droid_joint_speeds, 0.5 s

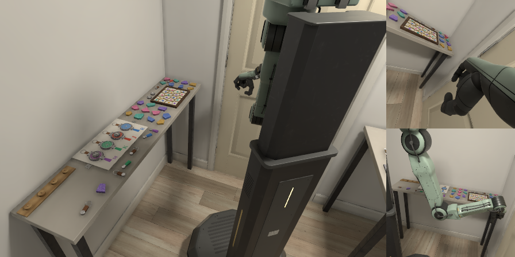R joints 33 14 102 34 -91 -49, 580 -175 88, 6 3 -100, 91 41 7, 23, tips 23 27 128, 22 85 130, 8 53 90, -13 48 79. Torso joints 714. Base. Camera -590 480 787, 76 -23 -60, -27 -96 3

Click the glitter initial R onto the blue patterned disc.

[0.00, 0.00, 0.00, 0.00, 0.00, 0.00, 0.80, 0.000, 0.000, 0.000, 0.000, 0.000, 0.000, 0.000, 0.000, 0.000, 0.000, 0.000, 0.000, 0.000, 0.162, 0.016, 0.419]
